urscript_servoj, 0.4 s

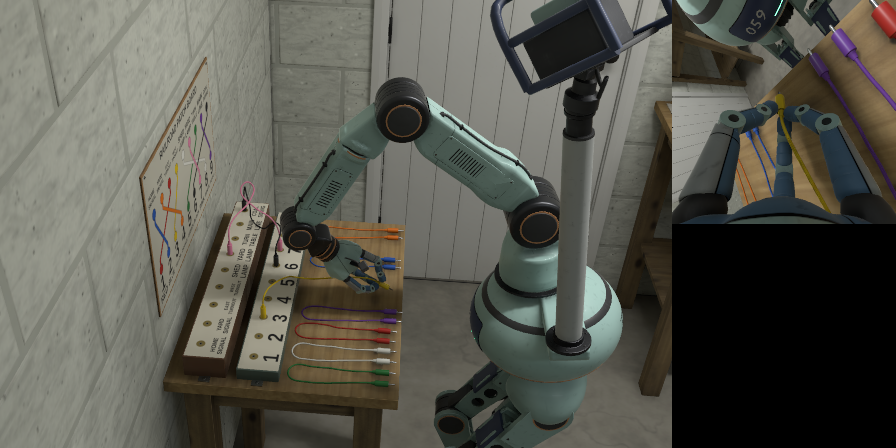R joints -6 38 105 -10 74 -5, 301 -4 47, -67 -23 -71, 68 21 -71, 5, tips 0 -17 149, 6 5 146, -6 4 146. Torso joints 275. Base. Camera 269 1469 1239, 7 -82 -57, -100 -9 2
servoj([-0.1059, 0.6554, 1.8291, -0.1723, 1.2968, -0.0860])
rq_move(246)
set_thumb([0.000, -0.017, 0.149])
set_index([0.006, 0.005, 0.146])
set_middle([-0.006, 0.004, 0.146])
set_torso([0.275])
set_base([0.000, 0.000, 0.0000])

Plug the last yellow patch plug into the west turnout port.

servoj([-0.1065, 0.6252, 1.8312, -0.1708, 1.3265, -0.0908])
rq_move(255)
set_thumb([0.000, -0.004, 0.143])
set_index([0.003, -0.003, 0.143])
set_middle([-0.003, 0.000, 0.144])
